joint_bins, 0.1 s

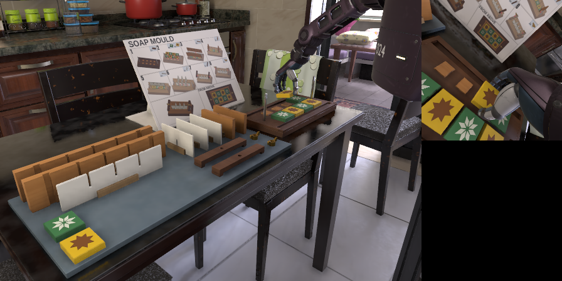R joints 85 115 -125 72 119 -30 -19, 136 -656 835, -14 16 -98, 77 -61 -21, 50, tips 13 8 104, 18 71 106, 3 70 105, -11 70 102, -23 68 92. Torso joints 674. Base. Camera 349 471 1166, 4 -91 -42, -100 -4 -1

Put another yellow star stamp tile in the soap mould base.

133 127 122 125 130 129 125 111 128 128 128 128 128 128 128 128 128 128 128 128 128 128 128 128 128 128 128
